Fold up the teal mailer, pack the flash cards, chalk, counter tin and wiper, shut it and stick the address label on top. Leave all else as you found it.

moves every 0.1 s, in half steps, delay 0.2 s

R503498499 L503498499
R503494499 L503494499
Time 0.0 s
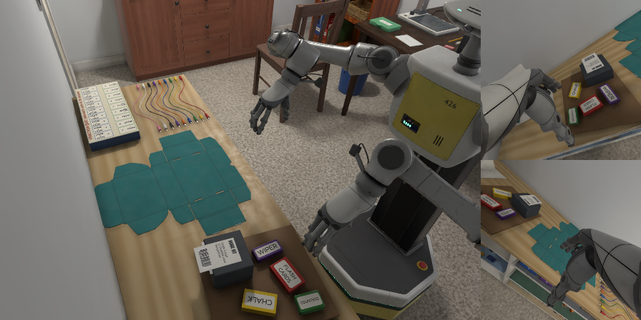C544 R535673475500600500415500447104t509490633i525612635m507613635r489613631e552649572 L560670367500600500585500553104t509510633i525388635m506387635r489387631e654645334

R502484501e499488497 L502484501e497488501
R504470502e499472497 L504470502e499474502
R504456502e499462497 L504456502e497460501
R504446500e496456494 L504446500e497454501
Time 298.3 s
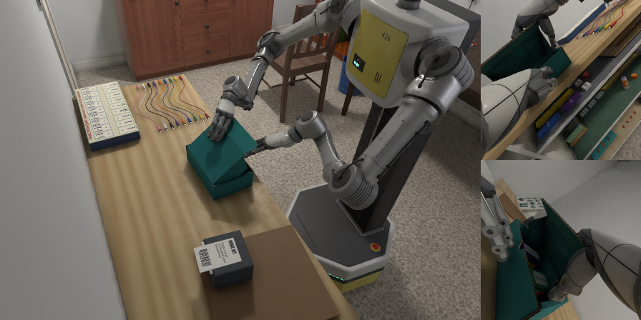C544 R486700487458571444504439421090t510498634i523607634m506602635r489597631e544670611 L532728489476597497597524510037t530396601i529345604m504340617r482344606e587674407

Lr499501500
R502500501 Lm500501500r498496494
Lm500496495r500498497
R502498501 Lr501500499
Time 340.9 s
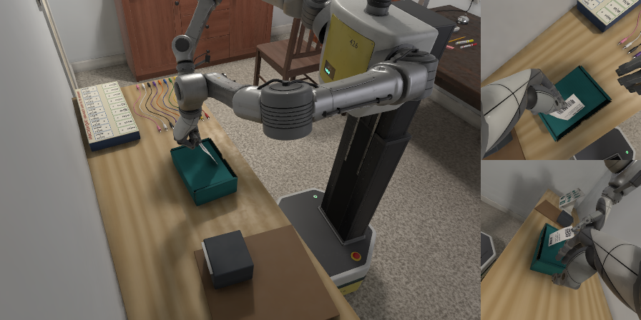C544 R468688508503599487521486403030t515528634i524573636m506574635r489574631e495598603 L475684463549581531578443526000t519445633i517433634m507452568r489454561e530600392

L486514489502500497500t500493497
L492508490t500493498
Lt500493498
Lt500493497
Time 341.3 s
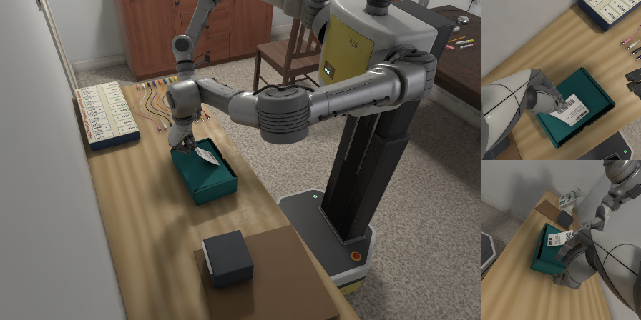C544 R468688508503599487521486403030t515528634i524573636m506574635r489574631e495598603 L471687462552579533576440524000t519445633i517433635m507452568r489454561e529604393

Lt500493497i501508498
R504498493 L503500499t500493497
R517500468503498499500 L494510494501498498500t500493497
R531502441507496497500 L486522489503498495500t500493497
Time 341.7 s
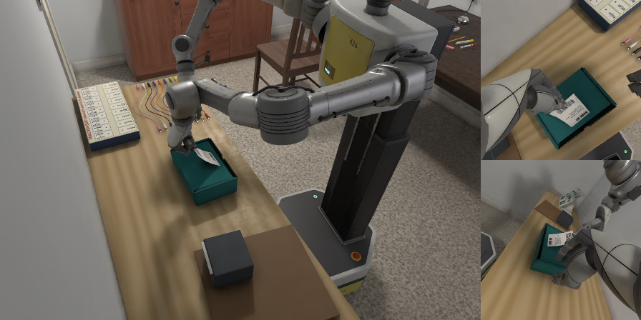C544 R468688508503599486521486403030t515528634i524573636m506574635r489574631e495598603 L471688462551579533577440524000t519445633i517433635m507452568r489454561e529604393

R535504426508494498500 L484528488504500493500e489524522
R536504424508494498500 L483528490504500493500
R539504428508496498500 L486528492504500493500
R539504428508496498500 L491530492504500493500
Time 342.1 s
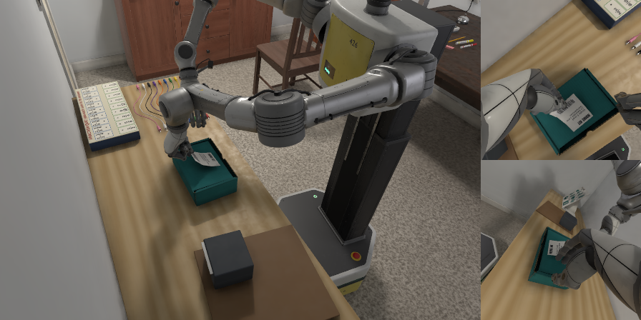C544 R474689494505600492524491403030t515528634i524573636m506574635r489574631e488596590 L467693460555576535573436523000t519445633i517433635m507452568r489454561e528609397

R539502428508494498500 L491528495504500493500
R539502428508494498500 L494526494505500491500
R538504425508494498500 L498516496
R535504430508496498500
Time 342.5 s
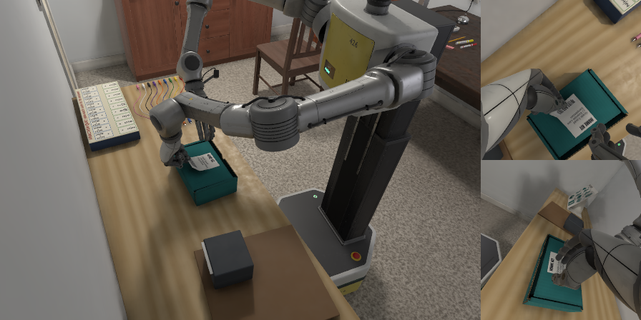C544 R482691479507600499528497404030t515528634i524573636m506574635r489574631e482593573 L465700459560571538569430521000t519445633i517433635m507452568r489454561e526616401

R523500458
R511498486
hold
hold
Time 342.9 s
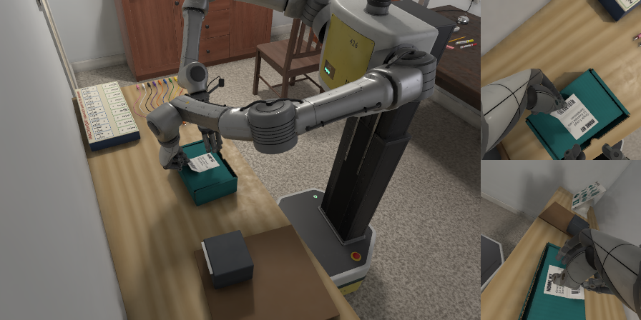C544 R487691469508600503529500404030t515528634i524573636m506574635r489574631e480591561 L465701458560570538569430520000t519444633i517433635m507452568r489454561e526617401

hold
hold
hold
R502498501
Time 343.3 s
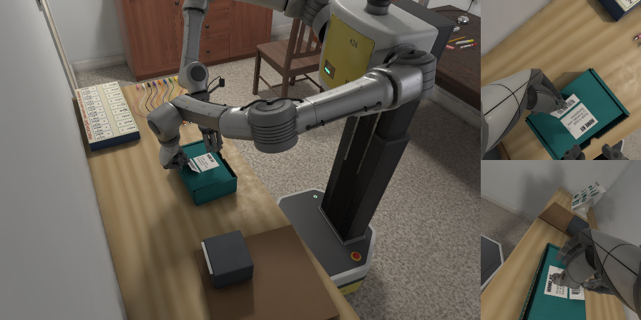C544 R487691470508600502529500404030t515528634i524573636m506574635r489574631e480591561 L465700458560570538569430520000t519444633i517433635m507452568r489454561e526617401

hold
hold
hold
R489518491
R476538486
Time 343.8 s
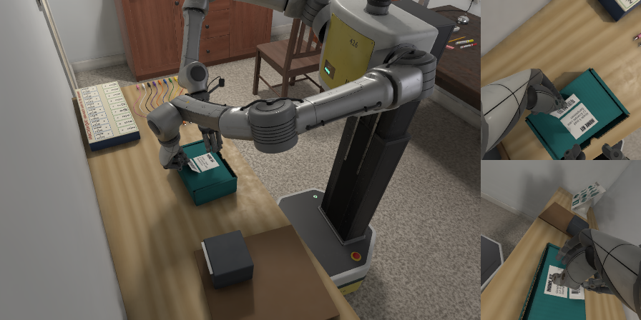C544 R487691470508600502529500404030t515528634i524573636m506574635r489574631e480591561 L465700458560570538569430520000t519444633i517433635m507452568r489454561e526617401

R473548483 Lt500493498
R474548485 Lt500493498
R483540490 Lt500493497
R492532493 Lt500493497
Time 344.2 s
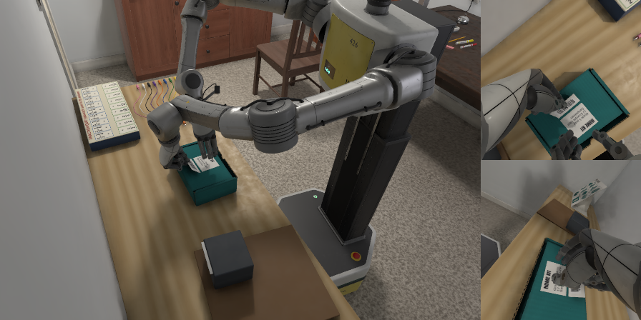C544 R482700467509600503530500404030t515528634i524573636m506574635r489574631e478601557 L465701458560570538569430520000t519445633i517433635m507452568r489454561e526617401

R499526497 L504498500t500493497
R503522499 Lt500493497
R502512501 Lt500493497
Lt500493497
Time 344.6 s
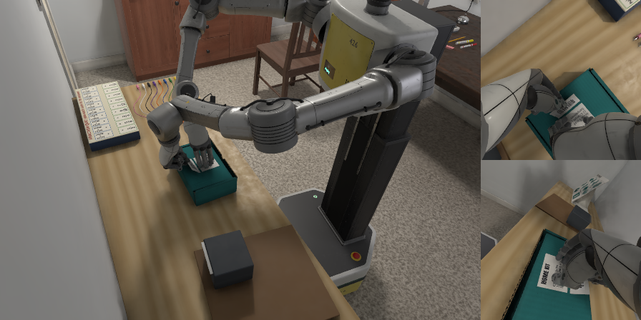C544 R480706465509600502530500404030t515528634i524573636m507573635r489574631e478606556 L465700458560570538569430520000t519444633i517433635m507452568r489454561e526617401

Rm500501502 Lt500493498
Rm500502502 Lt500493498
Lt500495498i501506498
L503498499t500498499i500502500
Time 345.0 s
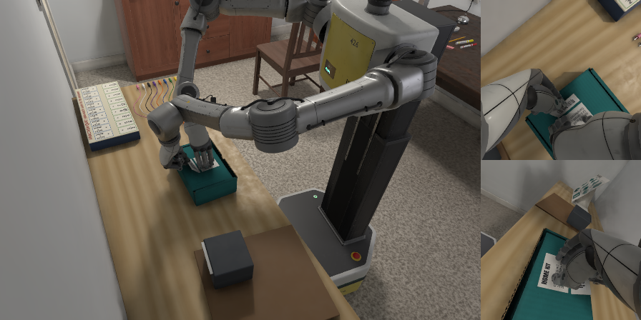C544 R480707465508600502530499404029t515527634i524573636m507573634r489574631e478606556 L465700458560570538569430520000t519445633i517433635m507452568r489454561e526617401

Lt500500499i500499500
Rm500503503 L503496499t500501500
Lt500501500i500499500
L500496500t500502500i500499500
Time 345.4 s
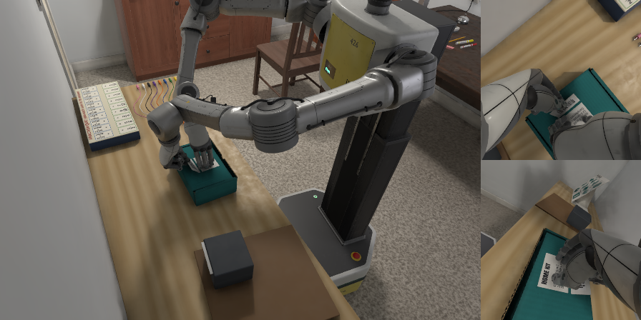C544 R480707465508600502530499404029t515527634i524573636m507573634r489574631e478606556 L465700458560570538569430520000t519445633i517432635m507452568r489454561e526617401

Rm500504503 L500496500t499503500i500497500
Lt498511501i500492500m500501503r500501503
Rt500501500m499505503 L501494498t497517501i500489500m500501506r500501506
Lt497519501i500490500m500500506r500501506
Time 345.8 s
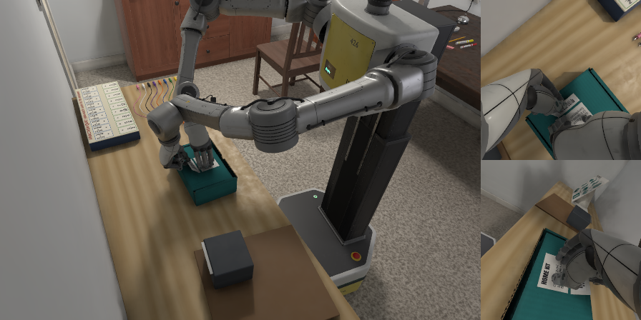C544 R480707465508600501530499405029t515527634i524573636m507572635r489574631e478607556 L465700458560570538569430520000t519448633i517429635m507452568r489454561e526617401

Li500493500m500500507r500501506
Rm500506504 L500498500500500500500t499507500m499500506r500501505
Li499500500m499500505
Lt500502500i500504500
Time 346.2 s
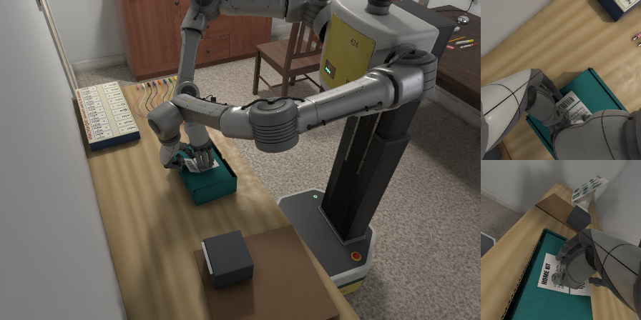C544 R480707465508600501530499405029t515528634i524573636m506572635r489574631e478607556 L465699458560570538569430520016t516467634i516417635m507453576r490456568e526616401

Rm500507503 Li500506500m500500501
Rt500499500 Li500506500
hold
Rm500507503 Li500504500
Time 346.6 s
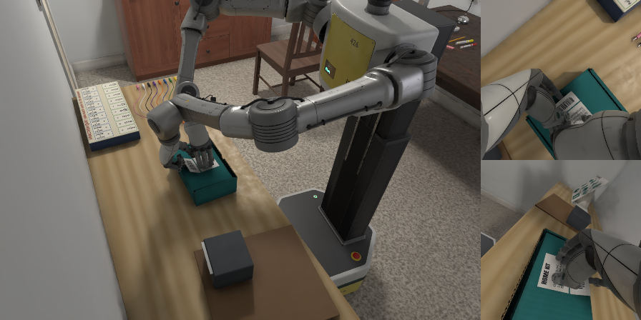C544 R480706465508600501530499405029t515528634i524573636m506572635r489574631e478607556 L465699458560570538569430520017t515469634i516419635m506453580r489456571e526616401

hold
Rm500508504 L501498498i500504500
hold
Rm499508504 Li500503500
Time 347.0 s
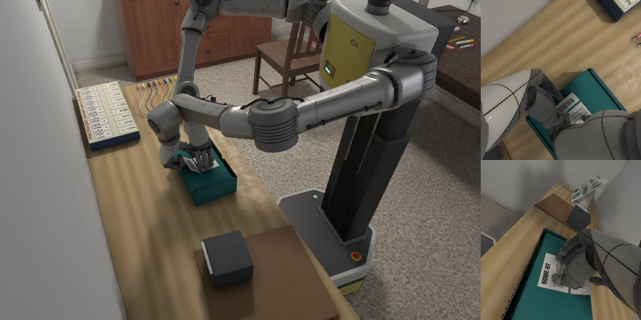C544 R480707465508600501530499405030t515527634i524573636m507573635r489574631e478607556 L465699458560570538569430520015t515469634i516424635m507453580r489456571e526616401

L501500498i500503500
L497500498
R502510501m500509504 L495500497
L493500496
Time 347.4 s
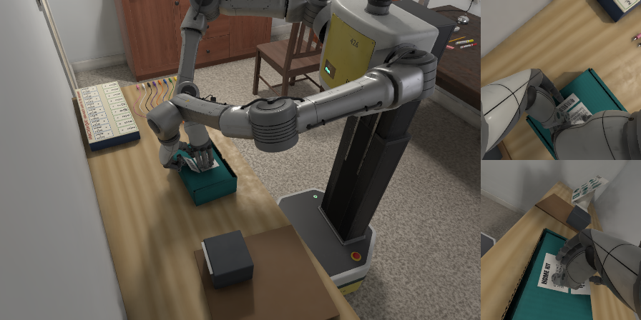C544 R480706465508600501530499405030t515527634i524573636m506573635r489574631e478607556 L465699458560570538569430520013t515469634i517428636m507453580r489456571e526617402

L491500492
L489498491
L487496490
Rm500510504 L485494491
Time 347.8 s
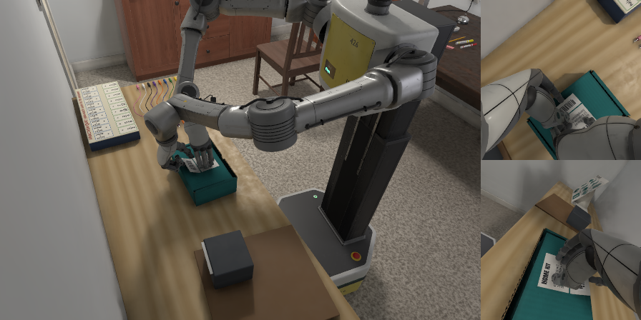C544 R480706465508600501530499404030t515527634i524573636m506573635r489574631e478607556 L463700458561570538568430520013t515469634i517428636m507453580r489456571e525617403

L485494491
L485494491
L489494491
hold
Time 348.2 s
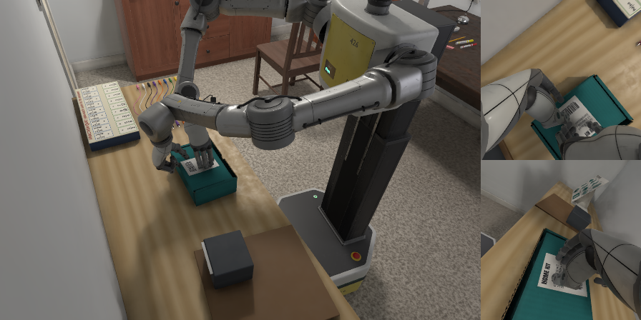C544 R480706465508600501530499404030t515527634i524573636m506573635r489574631e478607556 L459699455561570538568430520013t515469634i517428636m507453580r489456571e524618406

Rm500511504 L501498498
hold
hold
L509480482t499504500i499497500
R502508501 L515462463t499508500i500493500
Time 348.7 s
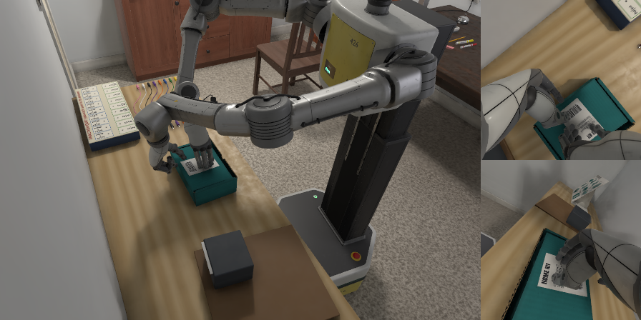C544 R480706466508600501530499404030t515527634i524573636m506573635r489574631e478607556 L458698455560570538568430520013t515469634i517428636m507453580r489456571e524618406

R503502502 L529458445t498510500i499490500e519464446
R503492502 L541462436t498511500i500489500
R504484500m500510504 L551466428t498511500i499489500
R499480497 L561474422t498511500i500489500
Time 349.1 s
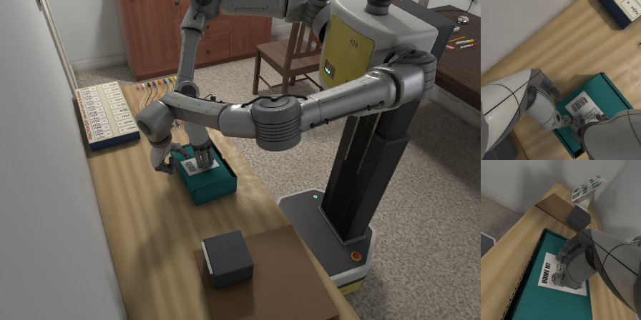C544 R479706466508600502529499404032t515527634i524573636m506578637r489574631e478606557 L463691445560571538569430521028t514480634i516418636m507453580r489456571e529610394

R488478493m500494498 L568478422t499509500i500492500
R481484489m500491496 L568478422
R478498487m500491497 L566478421i500498500e554474437
R478510489m500496498 L566478421
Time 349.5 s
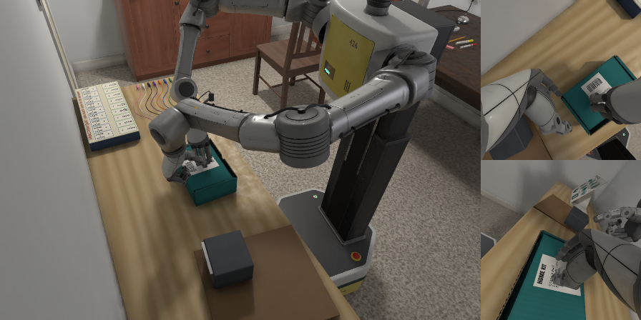C544 R478702465508600502529500404033t515527634i524573636m506580638r489574631e478603556 L474686430560571538569431521044t512491634i516408636m506453580r489456571e538606380

R487516494 L565478423
R497516498 L561480429
R500516500 L538486455
R502516501 L516494484
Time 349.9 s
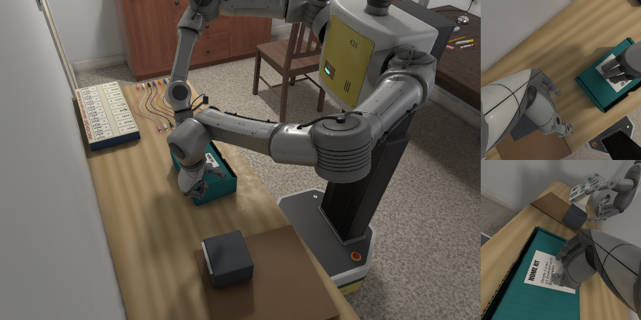C544 R474705463509600503530500404030t515527634i524573636m506574635r489574631e478606553 L488682414560571538569431521047t512492634i516406636m506453580r489456571e552600365

R501512503
L499500502
R500500504m500501502
R500492504
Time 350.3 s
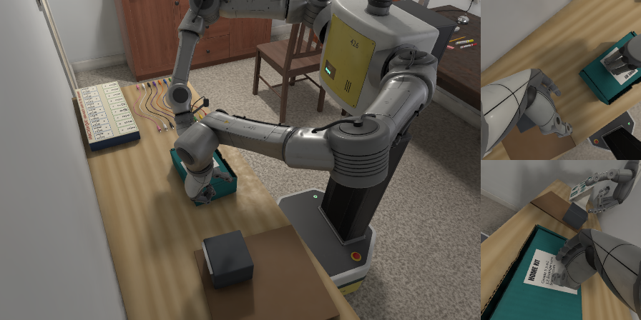C544 R474706462508600502529500404030t515528634i524573636m507573634r489574631e478608553 L492681410560570538569430520047t512492634i516406636m506453580r489456571e558599361

R499484502
R497476501
R489476496
R478484489
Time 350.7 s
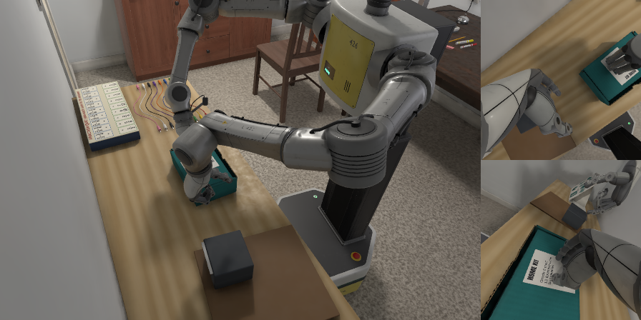C544 R473704463508600502529500404030t515527634i524573636m507574636r489574631e478605553 L491681410560570538568430520047t512492634i516406636m506453580r489456571e558599362

R478498487
R478510489m500500499
R487516494
R496516500
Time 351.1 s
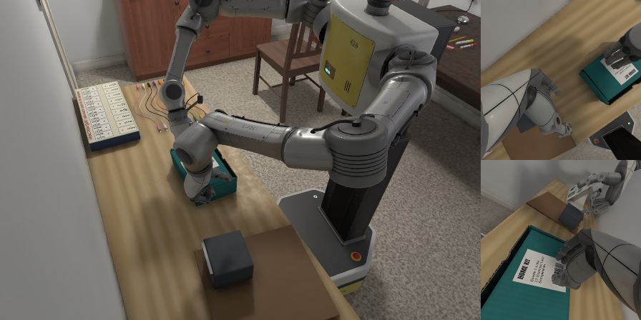C544 R468703460509600503529500404030t515527634i524573636m507574636r489574631e478607550 L491681410560570538569430520047t512492634i516406636m506453580r489456571e558599362

R502516501
R502516501
R502510501
hold
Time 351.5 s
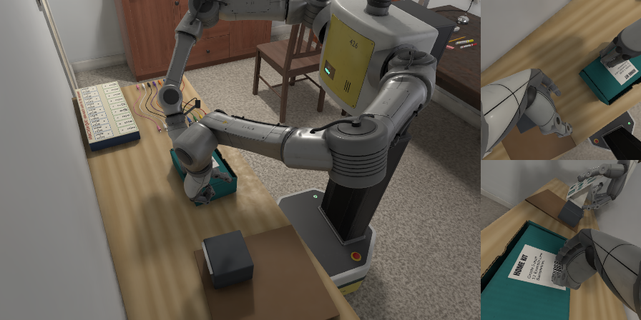C544 R468706459508600502529500404030t515527634i524573636m507573634r489574631e478609549 L492681410560570538569430520047t512492634i516406636m506453580r489456571e558599361

Rm500501502
Rt500501500
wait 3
Rm499503503
L501498503
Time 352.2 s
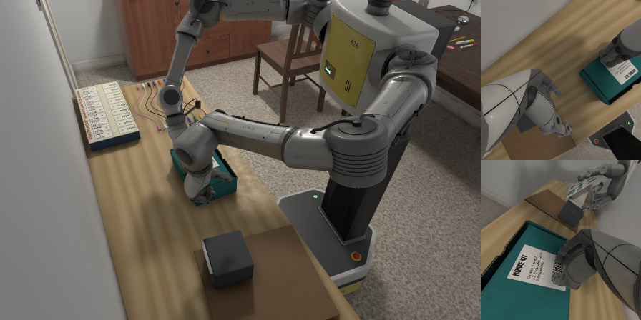C544 R468706459508600502530499404029t515528634i524573636m507572635r489574631e478610549 L492681410560570538569430520047t512492634i516406636m506453580r489456571e558599362

L500498504
hold
Rm500504503 L499500502
Rm500505503
hold
R501504505t500497500i500503500m500508503r500503500
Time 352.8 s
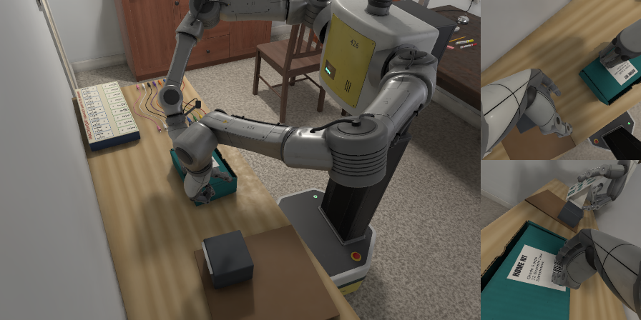C544 R468706459508600502530499404029t515528634i524573636m506572635r489574631e478610550 L491681410560570538569430520047t512492634i516406636m506453580r489456571e557599362

R501496505t499494500i500506500m499513503r500506500
R502472504t499491500i500509500m499516502r500509500
R503438502t498490500i500510500m499518501r500511500
R504424521500504500500t498489500i500511500m500511498r500511500
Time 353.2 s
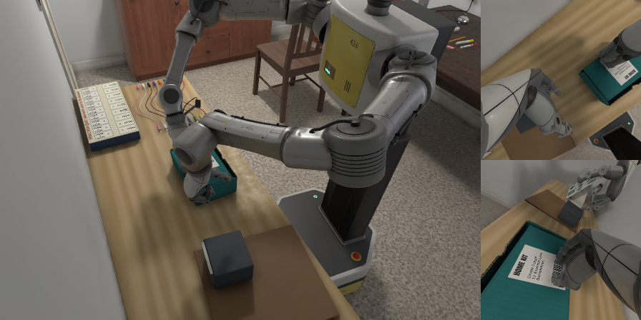C544 R467705460508600502529499404039t514524634i524578636m506580637r489578631e478609550 L491681410560570538568430520047t512492634i516406636m506453580r489456571e557599362

R505432550496508502500t498489500i500511500m501506498r500511500
R502452578492512502500
R500472598490516501500m501500500
R499488607490516501500
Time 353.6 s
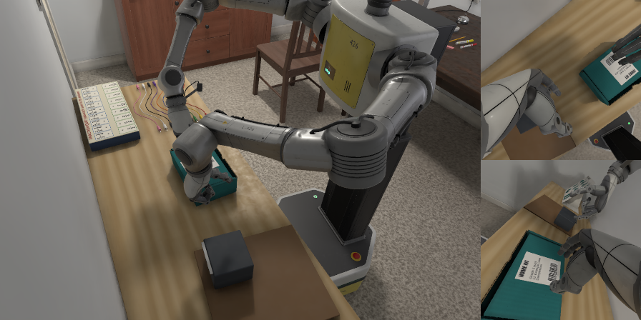C544 R468690468506600499524497403068t512510634i524593636m506594636r489593631e479596563 L491681410560570538569430520047t512492634i516406636m506453580r489456571e557599362

R498490608490516501500
R499488607490518501500
R500488605490518501500
R503490604490518501500
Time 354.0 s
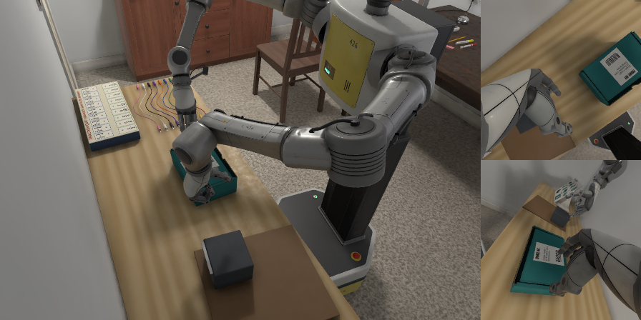C544 R467688488505600491513491401069t512508634i524594636m507594636r489594631e484596583 L491681410560570538568430520047t512492634i516406636m506453580r489456571e557599362

R500490605490518501500
R500490605489516503500
R500490605489516503500
R500490605490518501500
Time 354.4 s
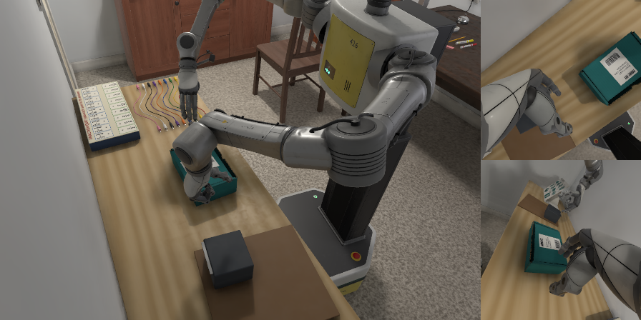C544 R466685513500598482499482402069t512508634i524594636m507594636r489594631e502598612 L491681410560570538568430520047t512492634i516406636m506453580r489456571e557599362

R501490603490518501500
R501492580492514502500
R502496539
hold
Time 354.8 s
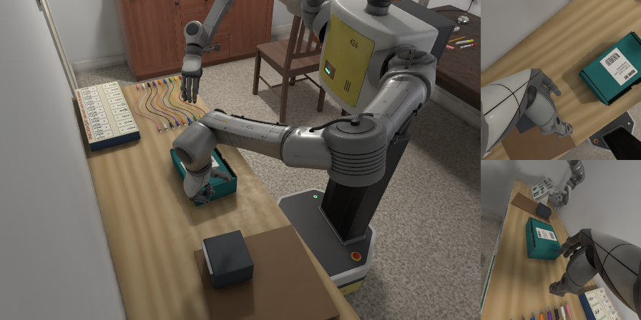C544 R465683534496597475487475404069t512508634i524594636m507594636r489594631e518598627 L491681411560570538569430520047t512492634i516406636m506453580r489456571e557599362

hold
hold
hold
hold
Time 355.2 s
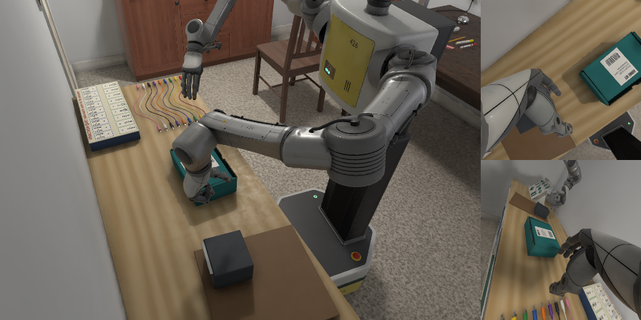C544 R465683535496597475487474404069t512508634i524594636m507594636r489594631e518598627 L491681410560570538568430520047t512492634i516406636m506453580r489456571e557600362

R504496500
hold
hold
hold
